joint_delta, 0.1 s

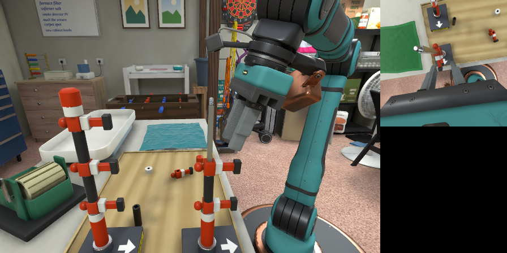R joints -37 -20 105 -13 82 -136, 436 217 278, 32 -4 -95, -12 -99 0, 34. Camera 572 512 417, -19 -92 -35, -98 20 -1

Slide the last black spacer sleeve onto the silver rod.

R548487486518512427497
